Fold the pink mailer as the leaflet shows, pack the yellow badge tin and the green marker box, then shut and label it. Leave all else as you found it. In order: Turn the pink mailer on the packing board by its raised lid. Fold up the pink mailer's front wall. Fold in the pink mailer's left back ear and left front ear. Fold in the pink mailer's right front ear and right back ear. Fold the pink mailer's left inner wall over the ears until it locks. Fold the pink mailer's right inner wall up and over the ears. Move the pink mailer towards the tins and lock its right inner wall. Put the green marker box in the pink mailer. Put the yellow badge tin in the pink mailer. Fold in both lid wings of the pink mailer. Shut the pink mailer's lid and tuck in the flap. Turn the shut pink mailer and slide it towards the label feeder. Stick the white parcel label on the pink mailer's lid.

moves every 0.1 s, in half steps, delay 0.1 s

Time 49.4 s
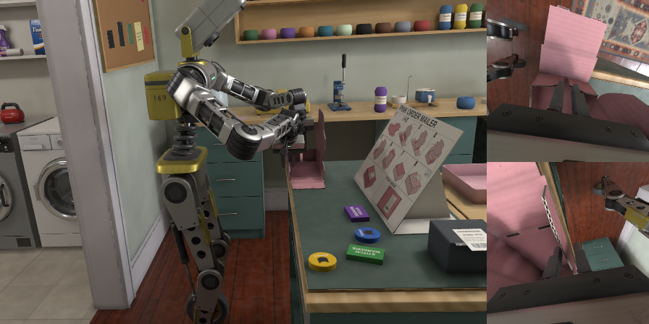C518 R534622612502590544400500506024e495575527 L551617644509600499600491496015e517575709

R487436451500508500500
R472454428502532500500
R461492420502554500476
R468536440502548502500
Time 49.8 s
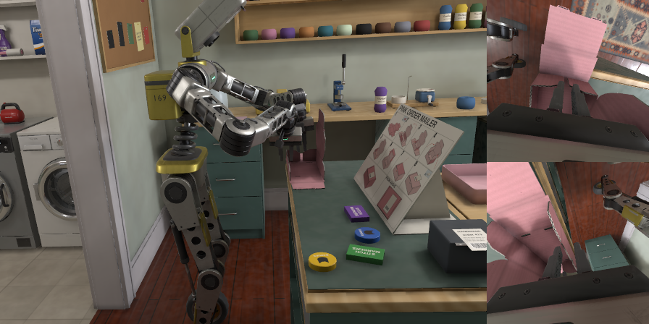C518 R530613602507590544401500517024e488569517 L551618644509600499600491496015e517575709

R490560465500528502500
R521544477500512502500
R547516481500504500500e512496503 L498508500
R558500495
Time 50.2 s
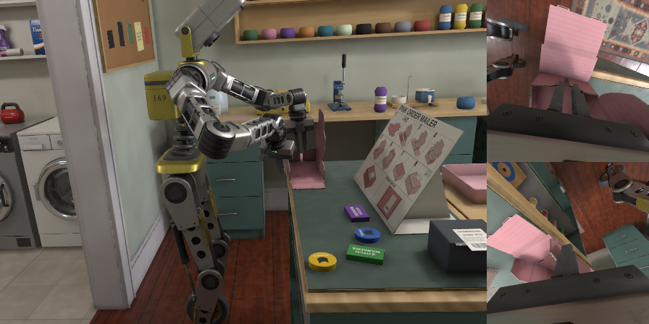C518 R528621592517589541409499541000e477568511 L551617644509600499600491496015e517575709

R559500511498500502500
R554500531491500511500
R545498545483500517500
R525498555479498519500
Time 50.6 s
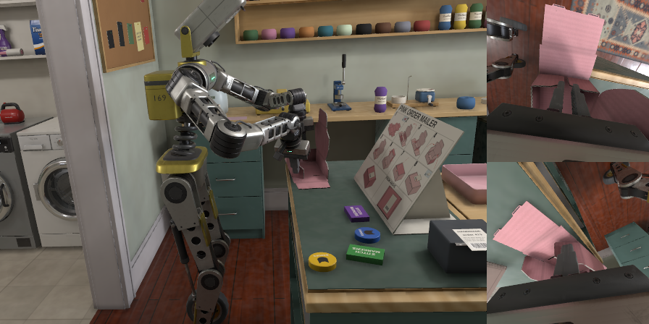C518 R540622594514591539409497541000e487570517 L551617644509600500600491496015e517575709

R503500558481498519500
R487500551487498515500
R474500542495500512500
R472502532500500508500
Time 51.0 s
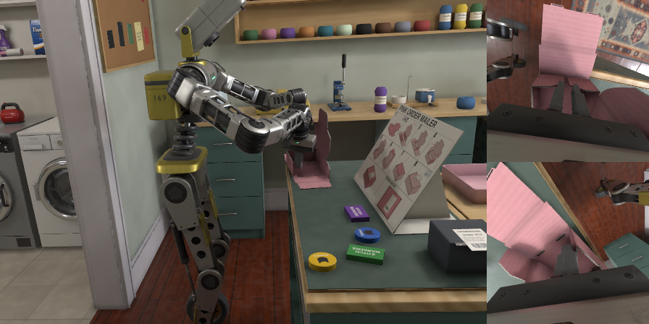C518 R542621606501597526409490540000e502572532 L551617644509600499600491496015e517575709

R477496523500500506500
R494460504500502504500
R513426481504508504500
R527438452517530511500
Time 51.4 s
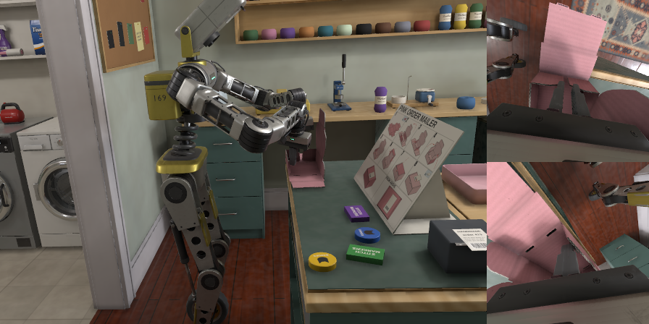C518 R538618610496597526410486541000e504572534 L550617644509600499600491496015e517575709

R540470433529556518500
R545490423535568522500
R549496421535568522500
R554500429533566520500e449500459
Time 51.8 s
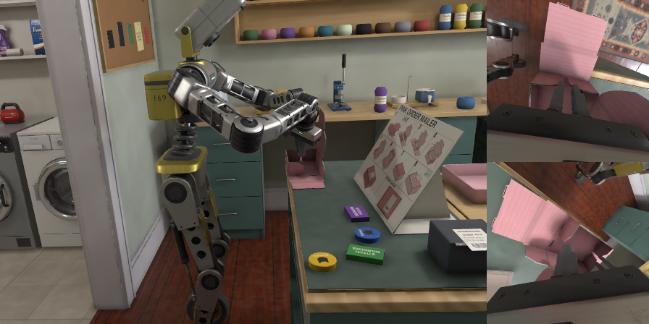C518 R546609597498590545432466565000e495569524 L550617644509600499600491496015e517575709

R563502442531562520500e471500478
R580508471525550517500
R594516500519536511500
R579532519512524505500
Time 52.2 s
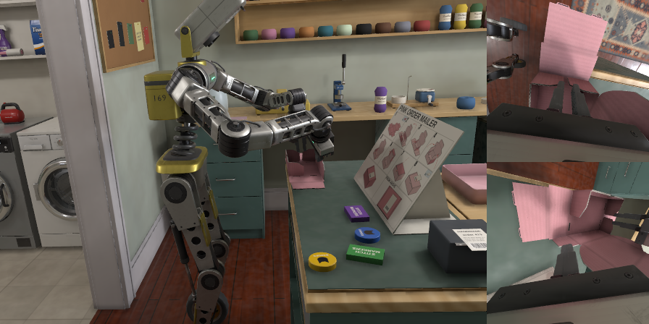C518 R560609585510577563473442577000e490570519 L550617644509600499600491496015e517575709

R552544527506514504500
R526552529
R510550525
R501532516
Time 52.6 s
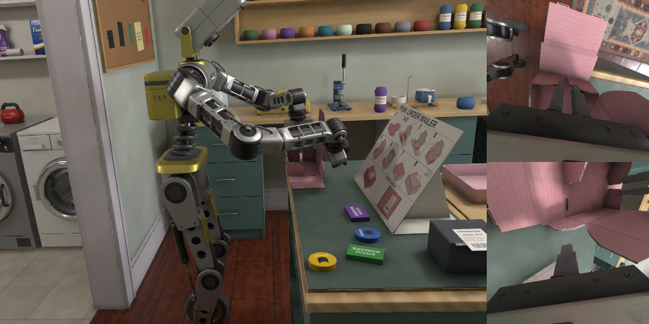C518 R572618590515574566485436575000e497575529 L550617644509600499600491496015e517575709

R498514506
hold
hold
hold
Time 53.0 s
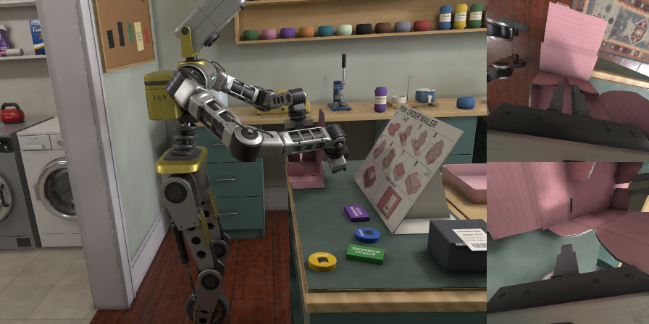C518 R572622592515574566484436575000e497577531 L550617644509600499600491496015e517575709

R478500493496502496500
R455502485490506493500
R443502483483508487500
R442500495479508481500
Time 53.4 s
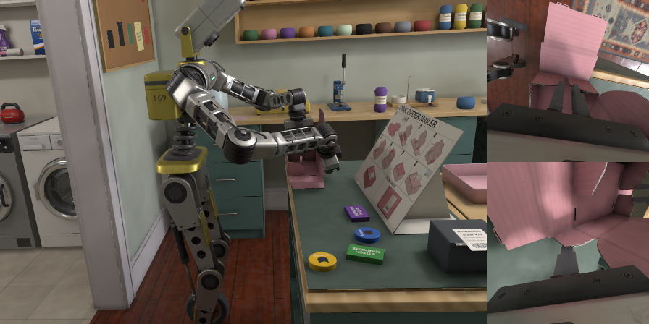C518 R566622590521577561484441579000e492577526 L550617644509600499600491496015e517575709

R445504513471508478500
R450504533464508474500
R463502548464508474500
R479502555465506478500
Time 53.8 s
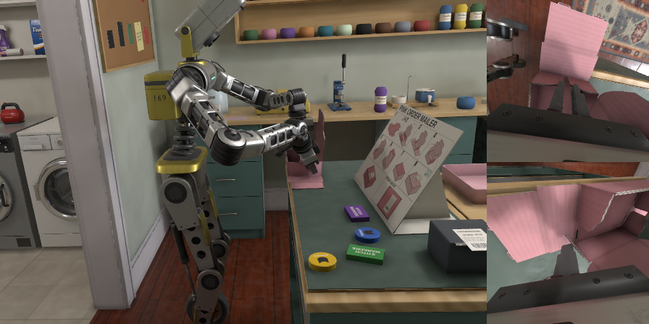C518 R554622594539583540481465592000e484576519 L550617644509600499600491496015e517575709

R497502554467504480500
R511502551473502482500
R522502541479502485500e541514552
R532500530485500489500
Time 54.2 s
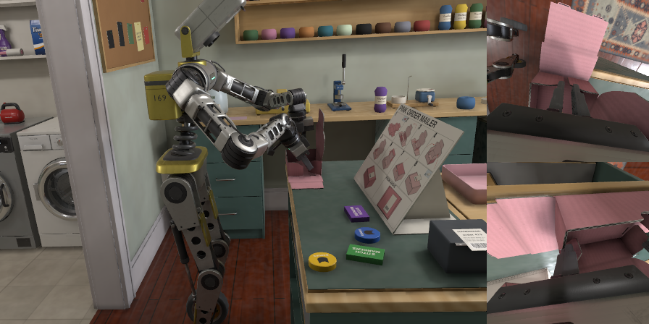C518 R554623606552583520480489597000e491582529 L550617644509600499600491496015e517575709

R532500524490500493500
R521496519494500494500
R496470506496500496500
R470442494498502498513
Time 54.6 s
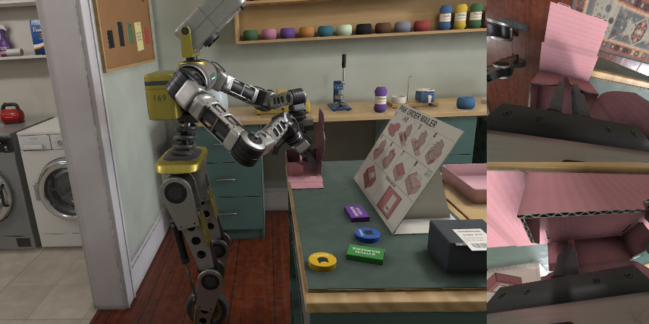C518 R559622610557581513480498598000e498583537 L550617644509600499600491496015e517575709

R453438481498508506500
R446456471497518514527
R448486461495530524500
R455514457496536530500
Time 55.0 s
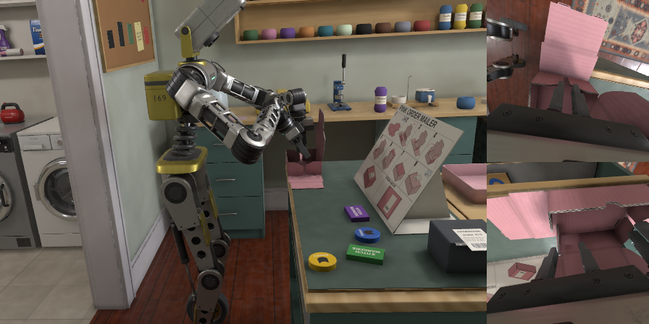C518 R549610606552585507490499599040e498580535 L550617644509600499600491496015e517575709

R482540469497524520500e494506500
R511556485 L500508500500500500505
R524556495 L500504500
R522548499 L500502500
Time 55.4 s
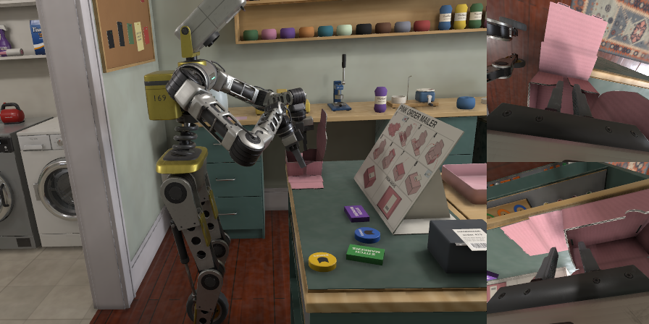C518 R547619600543591498504500600040e497582535 L551617644510600499599490496019e517575709

R514534503
R508520506500500500500
R504508504
R502502502500500500460
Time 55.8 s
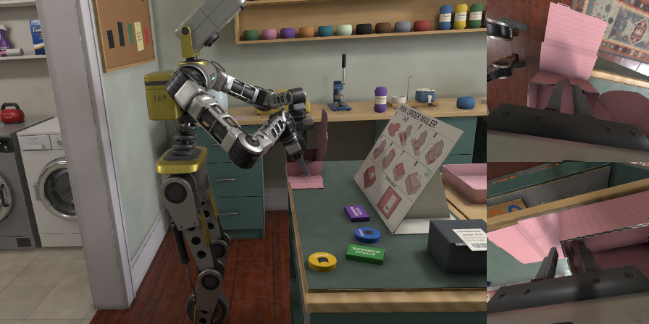C518 R549626601542591498504500600040e496584537 L551617644509600499599491496020e517575709

hold
hold
hold
hold
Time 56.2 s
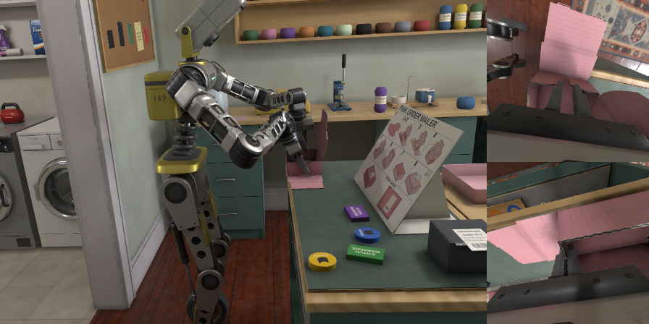C518 R550626601542591498504500600003e496584537 L551617644509600499599491496020e517575709

hold
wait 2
L499478522494486508503
L499458544487468517508
L499466556479450523500
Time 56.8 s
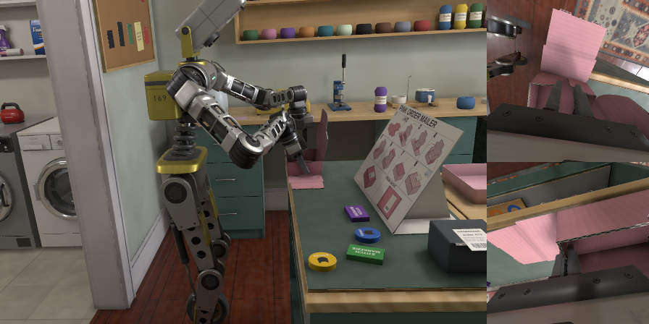C518 R550626601542591498504500600002e496584537 L550614647505600497600495504028e516574711

L498488560474438528506
L496500564472432532500
L496502564470430534506
L498504564470428534500
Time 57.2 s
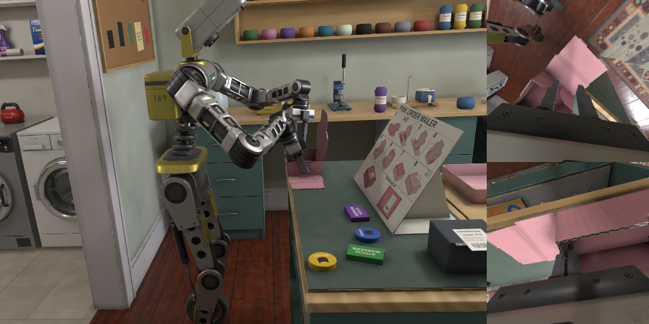C518 R550626601542591498504500600002e496584537 L550611660490596475585521548040e509575723

L500512564472430532509
L502542566472432532500
L506574570472434530508e432512542
L510590568476438528500
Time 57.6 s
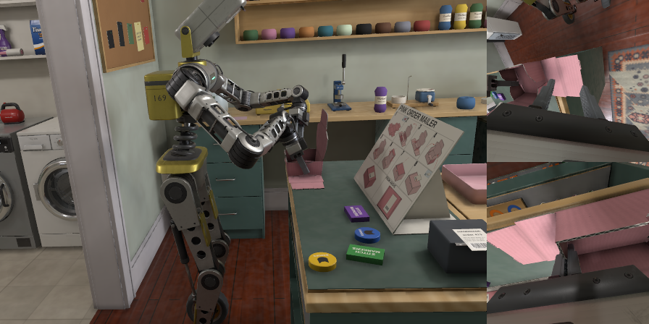C518 R550626601542591498504500600002e496584537 L550617675488585448541552575057e495578735

L511590557477446525500
L506586530485464517500
L500576500494482506500
L498550472498494502500
